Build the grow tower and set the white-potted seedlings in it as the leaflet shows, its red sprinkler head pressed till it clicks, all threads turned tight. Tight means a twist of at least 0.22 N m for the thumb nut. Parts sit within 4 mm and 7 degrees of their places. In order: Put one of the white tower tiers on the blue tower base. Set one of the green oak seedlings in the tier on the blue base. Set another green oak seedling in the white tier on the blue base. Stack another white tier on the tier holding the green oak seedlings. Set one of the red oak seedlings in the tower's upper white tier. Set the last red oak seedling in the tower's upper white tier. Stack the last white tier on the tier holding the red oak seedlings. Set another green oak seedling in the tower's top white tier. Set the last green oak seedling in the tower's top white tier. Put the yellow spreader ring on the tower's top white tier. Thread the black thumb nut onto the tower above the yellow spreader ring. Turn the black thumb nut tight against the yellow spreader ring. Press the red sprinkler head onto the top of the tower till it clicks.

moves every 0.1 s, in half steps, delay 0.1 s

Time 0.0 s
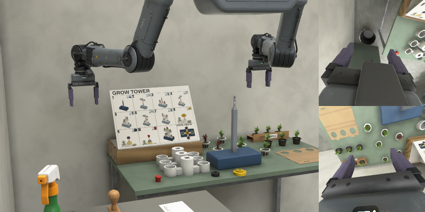C511 R620571749500600500405500469094e620527660 L418578682500600500595500531094e479525616

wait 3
Le495496507
hold
Le492492511
hold
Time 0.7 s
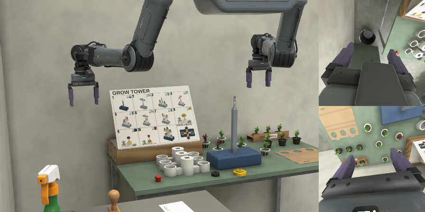C511 R620571749500600500405500469094e620527660 L418578682500600500595500531094e478524617

Le492490513
Le491488518
L500498502507500503500
L502492502526500508500
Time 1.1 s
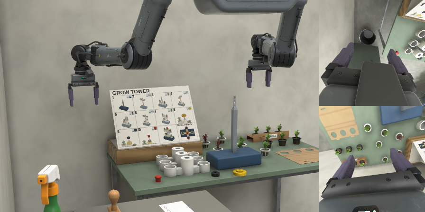C511 R620571749500600500405500469094e620527660 L418578682500600500595500531094e477523620

L505488495540500512500e588530496
L505482491547500515500
L505476481543500515500
L512468462530498511500
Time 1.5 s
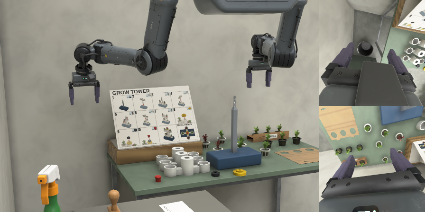C511 R620572749500600500405500469094e620527660 L419575682492596527595499530094e495527621

L516460449517498507500
L518458449
L518468459
L509484478
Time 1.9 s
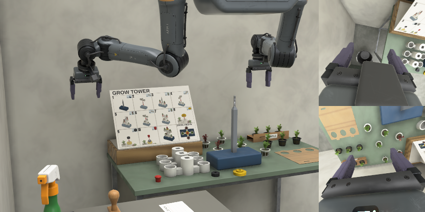C511 R620571749500600500405500469094e620527660 L422567672486590541595500531094e510529619

hold
hold
hold
hold
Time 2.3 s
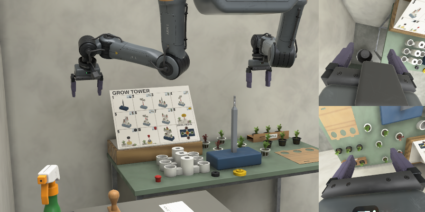C511 R620571749500600500405500469094e620527660 L423565669486590541595500531094e510530615

R496498503
R487494508504496497500
R476488514506494497500
R466484517508492497500
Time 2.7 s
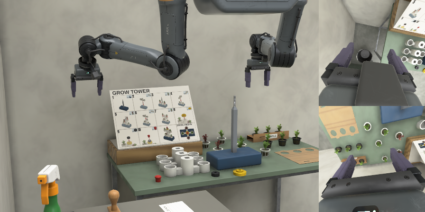C511 R618571751501600502405502467094e620527661 L423565669487590541595500531094e510530615

R455480523510488496500
R443476525513486494500
R431472527515484494500
R421468527517480493500e491488520
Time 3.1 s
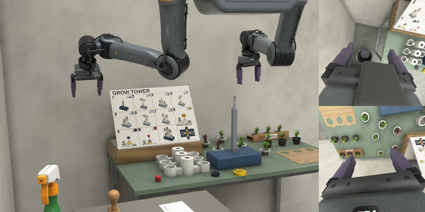C511 R607566756505599510409508459094e619526662 L423565669486590541595500531094e510530615

R409466525519478495500
R400466518519476495500
R390466509519474495500
R383468500519472495500e489486522
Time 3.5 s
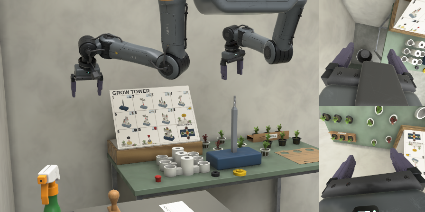C511 R586558760506597525418520446094e618524666 L423565669486590541595500531094e510530616

R377472489520470497500e488484524
R377478477520466497500e489486522
R376486461518464497500e491486522
R380496446515462496500e491484520
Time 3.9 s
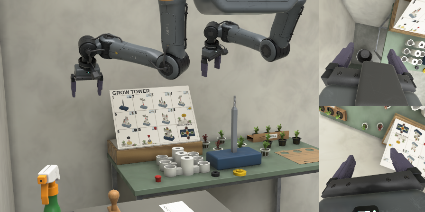C511 R559553757502591541434532432094e616521671 L423565669487590541595500531094e510530616

R388504433512462496500e491484520
R395510424510462496500e489482522
R396504421510460500500e490478528
R388488423509458509500e488468536
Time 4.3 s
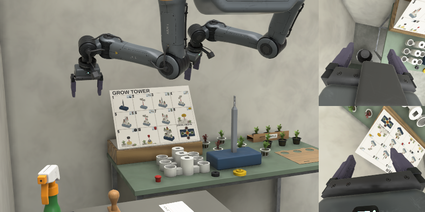C511 R535553741492587549457541420094e614517676 L423565669486590541595500531094e510529616

R380470422506458515500e483458545
R384462417503456518500e480448552
R402470408499456516500e484442553
R430488402493458509500e488438551
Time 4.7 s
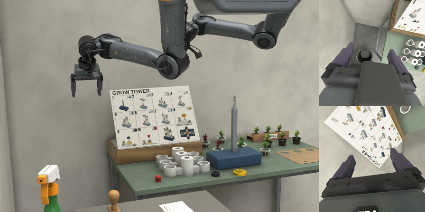C511 R510548724467582547480542412094e611508686 L423565669486590541595500531094e510530616

R456504402488460502500e489436546
R481516408485464496500e490436542
R507526416484468490500e492436540
R529536427483472484500e493436535
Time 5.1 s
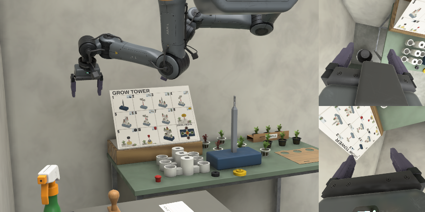C511 R503550703456585529506535406094e608494696 L423565669486590541595500531094e510530616

R549540440483478480500e497436531
R563538452484484478500e498438527
R573538464486488474500e498442523
R577534476486492474500e497446519
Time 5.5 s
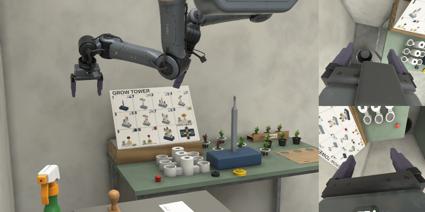C511 R515559690467594513524521405094e607481703 L423565669487590541595500531094e510530615

R581530485488494474500e499448516
R582524491490498475500e498452512
R574518496492500477500e502460510
R567514502493502479500e497466507
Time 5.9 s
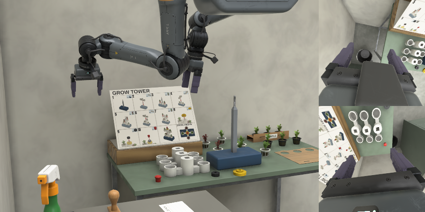C511 R534565687487599504530507405094e607468707 L423565669486590541595500531094e510530616

R559512503495504481500e499470506
R547506503496502485500e499476504
R535504503496502490500e498482502
R521502503499502494500e502492502
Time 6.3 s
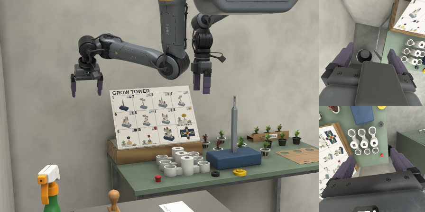C511 R544567688498600500529501404094e607463708 L423565669487590541595500531094e510530615

R508500501e500498500
hold
R500500500
hold
hold
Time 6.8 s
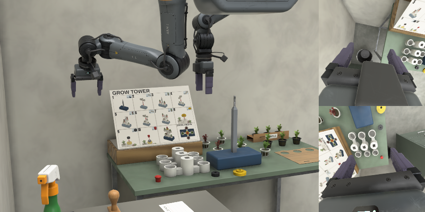C511 R546567688500600500528500404094e607462708 L423565669486590541595500531094e510529616

R500504500 L500502500e500504500
R500512500e498512500 L500510500e500512500
R500520500e498522500 L500522500e500522500
R500530500e500532500 L500532500e498532500
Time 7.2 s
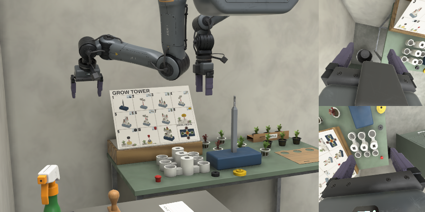C511 R546570688500600500528500404094e607464708 L423567669486590541595500531094e510532616

R500538500e500540500 L500538500e500538502
R500548500e498544498 L500546500e505538507
R500548500e498544498 L500548500e507536509
R500542500e498542498 L500544500e503538506
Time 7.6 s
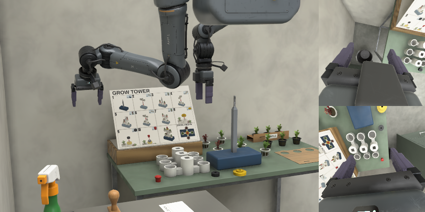C511 R546579688500600500528500404094e607471708 L423576669487590541595500531094e511538617

R500538500e500540500 L500540498e500540500
R500540500e500540500 L500538500e500540500
R500538500e500538500 L500536500e500540498
R500538500e498540500 L500538500e500538500
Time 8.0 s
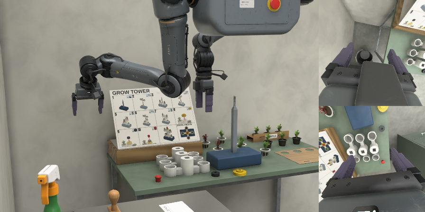C511 R546588688500600500528500404094e607480708 L423585669487590541595500531094e511546617

R500538500e498538500 L500540498e500538502
R500538500e498538500 L500538500e500540500
R500536500e500538500 L500536500e500542498
R500538500e500540500 L500538500e500540500
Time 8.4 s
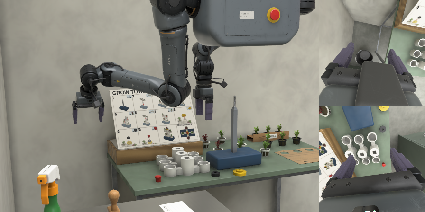C511 R546596688500600500528500404094e607489708 L423593669487590541595500531094e511555617

R500538500e500540500 L500538500e500540500
R500540500e498540500 L500540500e500540502
R500542500e498540500 L500542500e500540502
R500538500e500538500 L500538500e500540498
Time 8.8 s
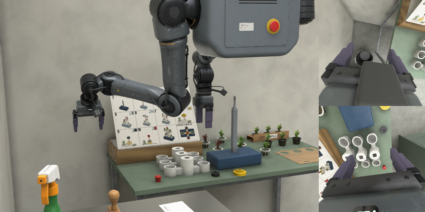C511 R546605688500600500528500404094e607498708 L423602669486590541595500531094e511563617

R500536500e500538500 L500536500e500540498
R500538500e500540500 L498538500e500538502
R500538500e500538500 L500538500e500538502
R500538500e500538500 L500538500e500540500
